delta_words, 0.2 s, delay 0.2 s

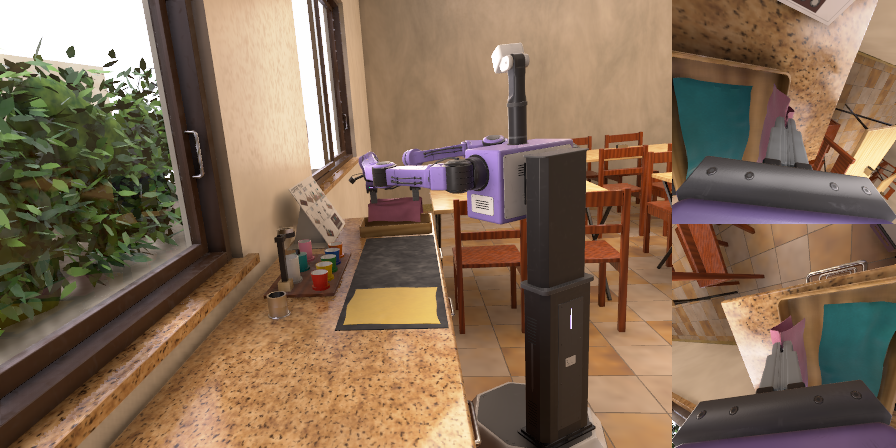R 329 404 2119, 7 91 42, -15 42 -89, 2. L 139 404 2150, 7 91 42, 14 -42 90, 2. Base. Camera 543, -2 23 97, 99 10 0

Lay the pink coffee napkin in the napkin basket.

R down 6 tipaway 0 open 2 L down 6 near 1 tipaway 0 close 2 B500500500
